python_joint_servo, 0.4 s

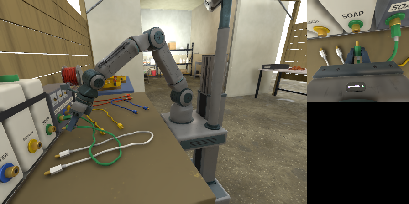R joints -16 25 9 98 -25 27 43, 646 211 76, 52 8 -85, 1 -100 -9, 21. Torso joints 410. Base. Camera 410 800 350, -19 -93 -32, -98 21 -3
arm.servo_j([-0.273, 0.443, 0.154, 1.719, -0.436, 0.477, 0.746])
arm.gripper.move(0.021)
torso.move(0.410)
base.move(0.000, 0.000, 0.000)

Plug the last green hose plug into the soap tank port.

arm.servo_j([-0.241, 0.467, 0.184, 1.664, -0.402, 0.520, 0.701])
arm.gripper.move(0.001)
